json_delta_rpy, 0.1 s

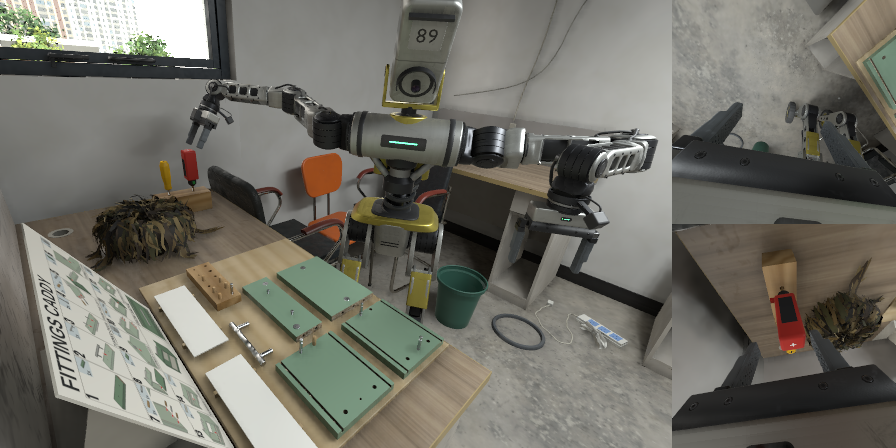R -48 -749 245, 44 -24 -87, 48 88 0, 70. L 330 330 190, 0 0 -100, 0 -100 0, 110. Base. Camera 1017 34 533, -88 -20 -43, -24 97 6

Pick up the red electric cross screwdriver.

{"right": {"position": {"x": 7.9, "y": -0.5, "z": -12.8}, "rotation": {"roll": 0.0, "pitch": 0.0, "yaw": -1.7}}}
